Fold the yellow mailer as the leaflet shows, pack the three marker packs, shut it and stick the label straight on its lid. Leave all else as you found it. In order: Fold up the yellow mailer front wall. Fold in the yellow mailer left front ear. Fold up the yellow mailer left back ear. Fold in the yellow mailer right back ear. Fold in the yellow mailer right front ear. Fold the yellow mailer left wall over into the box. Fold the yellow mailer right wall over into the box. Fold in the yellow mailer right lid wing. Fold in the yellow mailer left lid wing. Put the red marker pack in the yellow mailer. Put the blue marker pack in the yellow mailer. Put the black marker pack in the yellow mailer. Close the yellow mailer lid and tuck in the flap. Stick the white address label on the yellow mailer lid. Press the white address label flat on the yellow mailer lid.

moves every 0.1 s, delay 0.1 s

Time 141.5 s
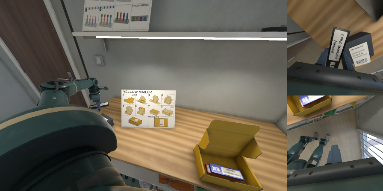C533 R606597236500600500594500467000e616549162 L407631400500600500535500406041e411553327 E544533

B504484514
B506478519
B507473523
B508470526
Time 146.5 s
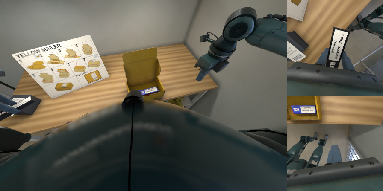C560 R561586319500600500588500548000e622538276 L360601289513598486566481427041e363527224 E496560

L553491510502507497500
L554492510502506498500
L553493511502505499500
L552494511502505499500
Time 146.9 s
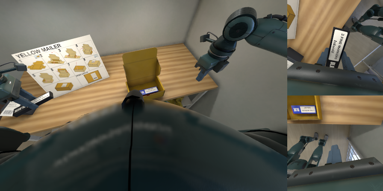C560 R561586319500600500588500548000e622538276 L386597294514598488558482420041e362531227 E496560

L552495512502505499500
L552496513503505499500
L553497514503504500500
L552498514503504500500e508534536
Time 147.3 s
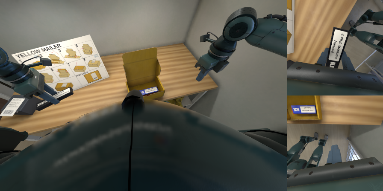C560 R561586319500600500588500548000e622538276 L407596299514599490553484416041e363544238 E496560

L552499516503504500500e512532541
L551501517503503501500e517531545
L552502517503503501500
L551504518503504501500
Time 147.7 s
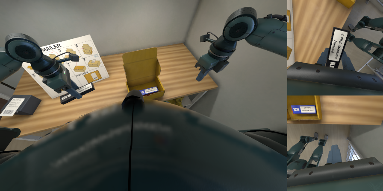C560 R561586319500600500588500548000e622538276 L432596307512599494547489413041e371558257 E496560

L550505519502504501500e529517546
L550507520502503501500e531509545
L549509520503503501500e531503541
L548512520502504501500e533501539
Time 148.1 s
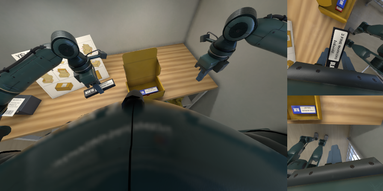C560 R561586319500600500588500548000e622538276 L454600315509600497543493410041e384563277 E496560

L548514521502504502500e538504536
L546516521502503502500
L546518521502503502500
L545521520501503501500
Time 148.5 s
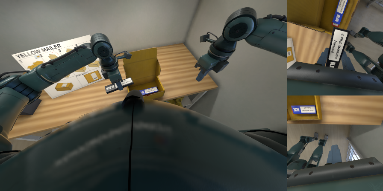C560 R561586319500600500588500548000e622538276 L472606323506600498539496408041e402566291 E496560

L545523520501503501500
L543525520501503502500
L543526519501503502500
L542527519501503502500
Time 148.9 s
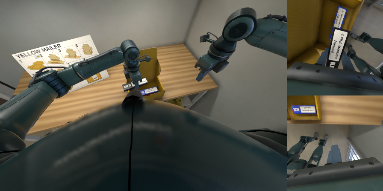C560 R561586319500600500588500548000e622538276 L491617331502600499535498406041e423569298 E496560

L540528517501503502500
L529520513501502501500
L517512508501501500500
L506506504
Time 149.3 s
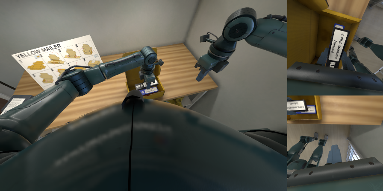C560 R561586319500600500588500548000e622538276 L504626337500600500532500405041e438569300 E496560

hold
hold
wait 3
L500500499
hold
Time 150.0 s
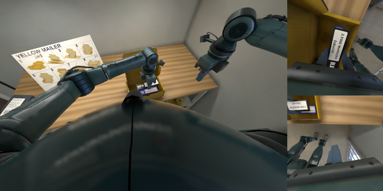C560 R561586319500600500588500548000e622538276 L505626337500600500532500405041e439570300 E496560

hold
L499500500
hold
L500503500
L501518501500501500500
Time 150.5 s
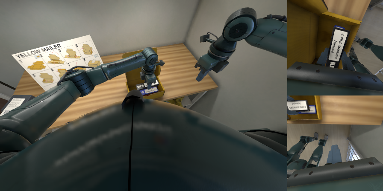C560 R561586319500600500588500548000e622538276 L505627337500600500532500405041e439570300 E496560

L502534502
L502537502
L502531501
L501520501
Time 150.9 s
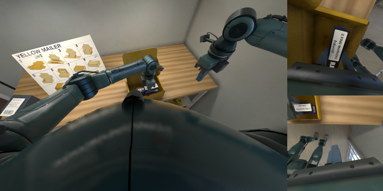C560 R561586319500600500588500548000e622538276 L505640337500600500531500405041e443575297 E496560

L501511500500501500516
L500504501
hold
hold
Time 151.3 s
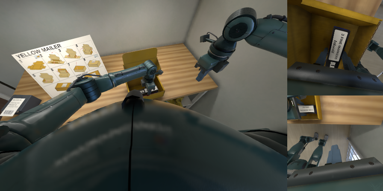C560 R561586319500600500588500548000e622538276 L505644338500600500530500405054e444576296 E496560

hold
hold
R501500504502495499540 L499477500e493490507
R501501508503491497540 L500455498e488482511
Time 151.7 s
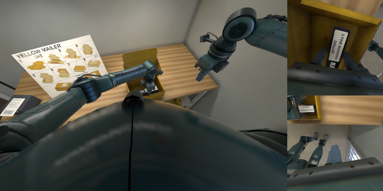C560 R561586319500600501586499551000e622538276 L505641338500600500530500405057e443574297 E496560

R501501510504489497540 L503451489
R501501510504489497540 L503461479500499500500
R501501510504489497540 L490470476500495500500
R500501511504489497540 L473478477499490500500
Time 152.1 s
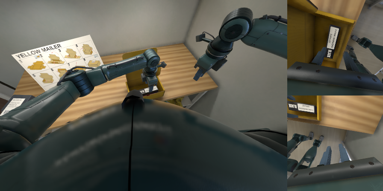C560 R561587324505600507577492564034e621539278 L504623331500600501533501406057e435570300 E496560

R499500511504489496540 L459482481499487500500
R499500511504489496540 L453483485499486500500
R499500512504490495540 L450482487500485500500
R499501513503490494540 L448482488500484500500e452493486
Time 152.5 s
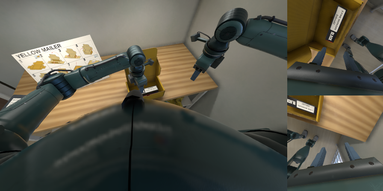C560 R561587329509599514564483575070e619539281 L485614324500600501551501414057e416571295 E496560

R497500514503490494540 L448483487499484500500e450483486
R497500514504491494500 L449483487499485500500e451481482
R496499515504491494500 L449482487499485500500
R495499516503491493500 L449482488499485500500
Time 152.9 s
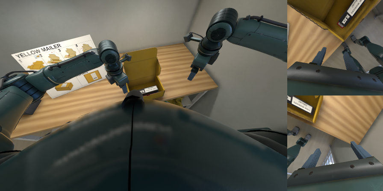C560 R560587335516596521551474582106e616539286 L463606318501600501570500428057e395564287 E496560

R493499517503491492500 L449482488499485500500
R491499518503491492500 L449483487500485501500
R489498519502492492500 L449483487500484501500
R488498520502492491500 L450483487499484500500
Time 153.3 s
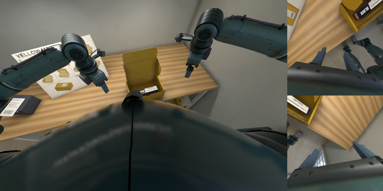C560 R556586343524593527536466587110e609539294 L441599313500600501584500446057e379558272 E496560

R485498522503492491500 L452483489499485500500
R481497523502492492500 L458487492500486499500
R478496522501493492500e471495522 L478502503500489494500
R475496522501493494500e471494520 L500517516500491488494
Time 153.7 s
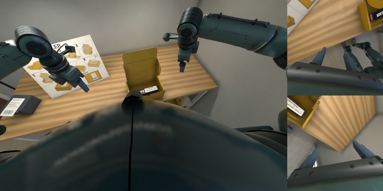C560 R548585352533589532521460589110e598539303 L424595311504600501594496465057e369551258 E496560

R473496522501493495500e471495518 L514525524500492484500
R472496520500494497500e471496516 L520527526500492483494
R470495517499494498500 L520526526500492483500
R469495515499494499500 L520525525500492483494
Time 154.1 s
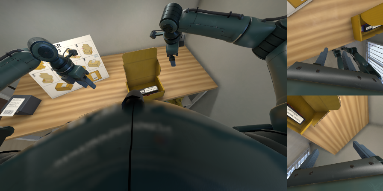C560 R536583361535587535510459591110e585536311 L432606321528596502593473477045e372558259 E496560

R468495513498493500500 L519524524500492483500
R467495512497493502500 L519523524500492483494
R466495511497493503500 L518522523499491483500
R466495509496492504500 L517521522499491483494
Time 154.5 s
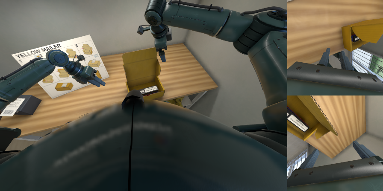C560 R521581366530589535501463593110e573535315 L440616332551586506586450490033e376566262 E496560

R465494507496492505500 L517521522499491483500
R465493506495492505500 L517521522499491483494
R464493504495491505500 L517520522499492483500
R464493503495491505500 L516519522499492483494
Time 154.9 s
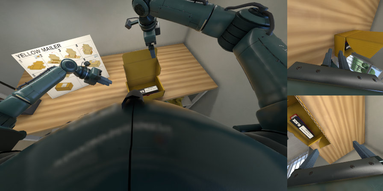C560 R506578369519593531491470595110e562535317 L447625341570570512571429501021e384576264 E496560

R464493502494491506500e475494501 L515518522499491483500
R466493501494491506500 L514518521500491483495
R466493500494492506500 L515517521501492483500
R465492500495492506500 L517516520501492484497
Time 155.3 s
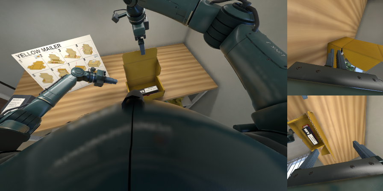C560 R491575369507597524481478596110e550533317 L454633350584550522549413510010e395586267 E496560

R465491500495492507500 L526516519500494489500e529513513
R467492499495492507500 L534514516500497495497
R475494499497494505500 L531509513
R485496500498496503500 L520506507
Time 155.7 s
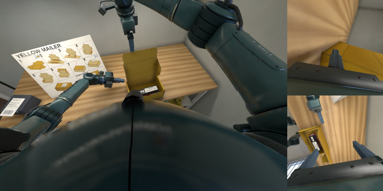C560 R477572369496598517472482594110e538531315 L466639357587540527539409512000e407590273 E496560

R493498500 L509502503
hold
R500500500
L500501500
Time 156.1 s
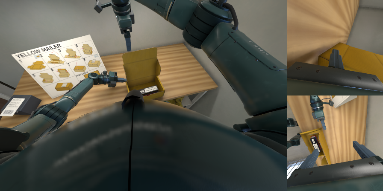C560 R475571369495599516471483594110e536531315 L468640358587541527539409512000e409591274 E496560

hold
hold
R500516501499500499500 L518503501500501500500
R499532502498501499500 L533507501500502500500
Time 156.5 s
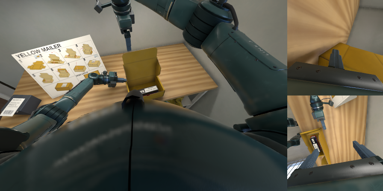C560 R475573369495599516471483594110e536532315 L471641358587541526539409512000e410591275 E496560

R498539503497501499500 L526506498
R498538503497501499500 L510502495
R497536502497501499500 L501500495
R498534502
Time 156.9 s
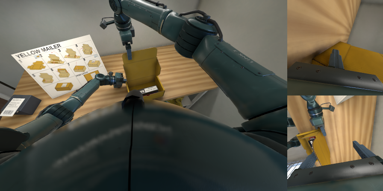C560 R474590371497599511472488595110e531540313 L478642357588541525539409511000e413592275 E496560

R500526499499500500500
R502517495
R504512488e518507505
R506509481501500500500e529508506
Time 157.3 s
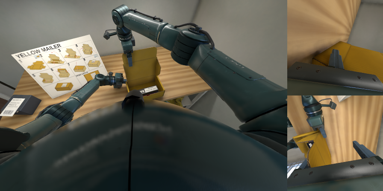C560 R475599368497599511472489595110e534545313 L478642357588541525539409511000e413592275 E496560

R507507476502500501500e534508506
R508509474503500501500
R508512473504500501500
R508514472505500501500
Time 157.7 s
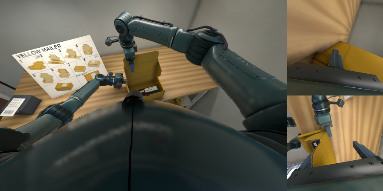C560 R478600358496599515473484595110e547547316 L478642357588541525539409511000e413592275 E496560

R508517473507500502500
R507521475509500502500
R506525478510500502500
R504528483512500503500
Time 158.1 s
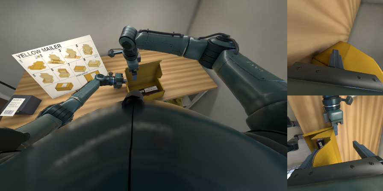C560 R481605346492596526473473592110e559552315 L478642357588541525539409511000e413592275 E496560

R502526493514500504500
R499522502515500504500
R495516515517500505500 L500500500
R491510525518500505500
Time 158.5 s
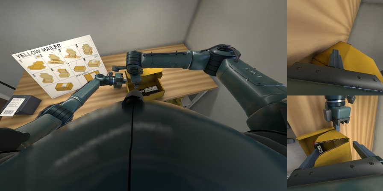C560 R481615348485586549476449582110e563558313 L478642357588541525539409511000e413592275 E496560

R491503531518500505500e495505499
R491498530518500505500e495502500
R494496523514500503500
R496497514508500502500
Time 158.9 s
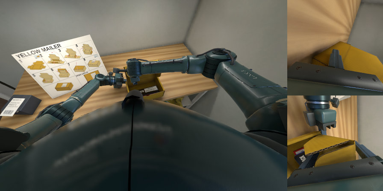C560 R478614357481573565479432570110e562560312 L478642357588541525539409511000e413592275 E496560

R498499507
hold
R500501502501500500500
hold
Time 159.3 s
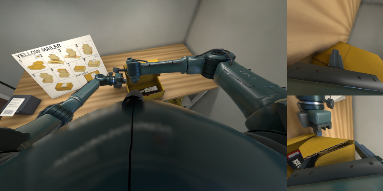C560 R477614359480571567480430568110e561560312 L478642357588541525539409511000e413592275 E496560

hold
R504500489494501498500
R507498477486501496500
R508495472483500495500
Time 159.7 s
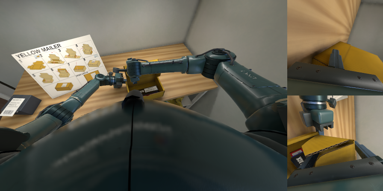C560 R479613354483578560479437575110e562559313 L478642357588541525539409511000e413592275 E496560

R508492473483500495500
R507485476484500495500
R505478480485500495500
R504469486487500496500
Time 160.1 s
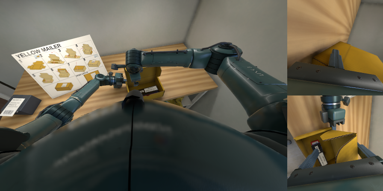C560 R482606343490592537475461589110e563554314 L478642357588541525539409511000e413592275 E496560

R502461491489499497500
R502458493490500497500
R501460495489500497500e491475505
R499468505488500496500
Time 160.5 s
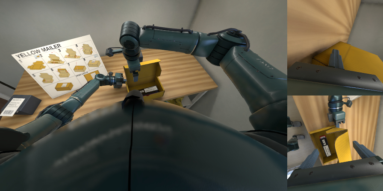C560 R483588341494597522473477594110e561544316 L478642357588541525539409511000e413592275 E496560

R496478514487500496460
R495489515490500497460
R496497512494500498460
hold
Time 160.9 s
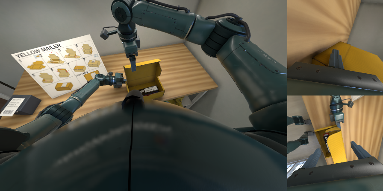C560 R481583346498600509472491596088e553540317 L478642357588541525539409511000e413592275 E496560

R500500502
R500500500500500500500
R500500500500500500490
hold
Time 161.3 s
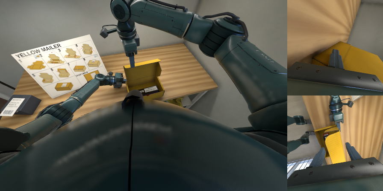C560 R481583346498600508472491596060e552540317 L478642357588541525539409511000e413592275 E496560

hold
hold
R497507511499500500500
R493514520498500500494
R495519512498500499500
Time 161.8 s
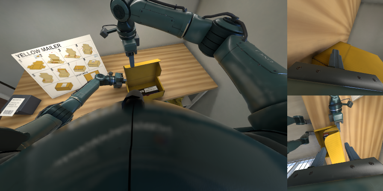C560 R480586351498600507472493596054e549541317 L478642357588541525539409511000e413592275 E496560

R500521498498500499505 L500500499
R503521491 L501500499
R504522489499500500500
R504521487
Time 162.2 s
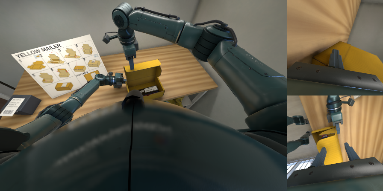C560 R480594349499600505472495596059e550546316 L478642357588541525539409511000e413592275 E496560

R505519485499500499493 L500500500
R506518483
R506518482501500500490
R506519482504500501500
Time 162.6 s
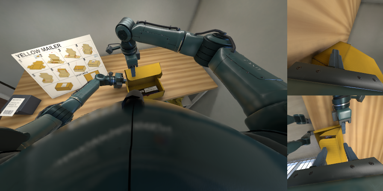C560 R482602342499600504472496596048e554551315 L478642357588541525539409511000e413592275 E496560

R506521482506500502500
R506523485509501503500e518511496
R506524487511501503500e516509496
R505523489512500503500
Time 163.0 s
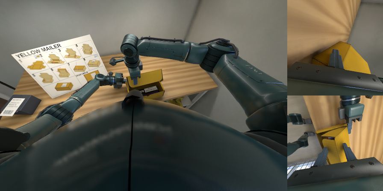C560 R484610335496599515473484595049e562555314 L478642357588541525539409511000e413592275 E496560

R504522491512500503500
R503521493511500504500
R502521495510500503504
R501520497
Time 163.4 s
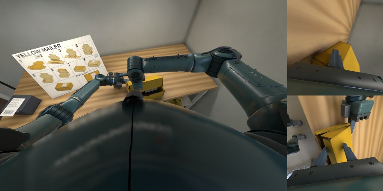C560 R486620330491594534474465590054e566560312 L478642357588541525539409511000e413592275 E496560

R500519499500500500508
R500517500493500498500
R501513500487501496503
R501511499484501495500
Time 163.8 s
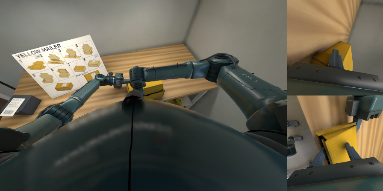C560 R486626330492596528473471592066e564563311 L478642357588541525539409511000e413592275 E496560

R501510499483500495504 L499500500
R501511497483500495500 L490499502
R502510494486500496509 L482497503
R501510495492500498500 L484497503
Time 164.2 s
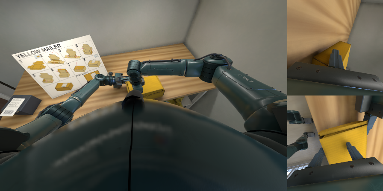C560 R487630328499600505472495596075e560564311 L475642357588541525539409511000e412592275 E496560

R501510498497500499500 L492499502
R501507499 L497500501
hold
hold
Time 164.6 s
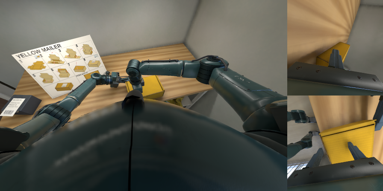C560 R487632328499600501472498596080e559565311 L472641358588541525539409511000e411591275 E496560

hold
hold
R503483499 L483485496
R507464498498502499500e509481507 L467469491e462490484
R515461499499508500500 L464461485500501501500e457485482
